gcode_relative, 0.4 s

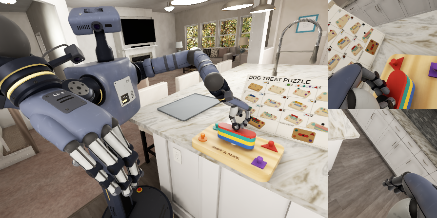R 367 -440 1232, 0 0 -100, 100 0 0, 96, tips 15 -12 123, 21 106 124, 4 106 125, -13 107 122, -28 104 102. L 607 58 1051, 0 0 -100, -93 -36 0, 11, tips 25 -37 123, 23 -61 125, 6 -66 125, -10 -41 58, -21 -41 52. Base. Camera 540 -584 1409, -35 85 -40, 94 34 -9

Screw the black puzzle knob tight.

T2 G91 G1 X-3.6 Y2.8 Z-0.2 A0.2 B-0.1 C11.9 S41.2
T2 M100 (thumb) -5.6 12.8 -0.1
T2 M100 (index) 0.1 -5.5 -0.2
T2 M100 (middle) 0.0 -4.8 0.5
T2 M100 (ring) 0.0 0.5 4.9
T2 M100 (little) -0.4 1.0 4.5
M100 (base) -0.1 0.0 0.0
